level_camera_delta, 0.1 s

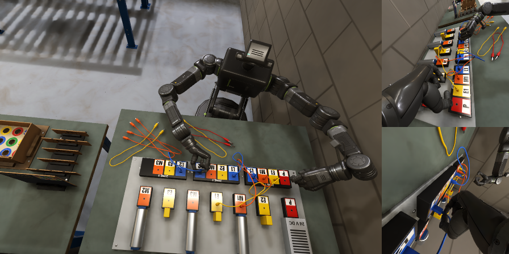R 117 850 209, 0 34 -94, 99 10 3, 0, tips 19 37 107, 19 53 108, 7 45 63, -10 43 56, -22 42 51. L 515 757 188, -12 96 24, 90 0 44, 12, tips 17 -27 107, 18 -66 108, 7 -44 74, -10 -40 66, -21 -39 59. Base. Camera 1742, 7 88 47, 100 -8 0

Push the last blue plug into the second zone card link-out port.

R500500500500500500502t498496500i500507498m499500507r500498504l501499504 L500501500500500500501t500500500i500500500m500500500r500499499l500500500 B500500500
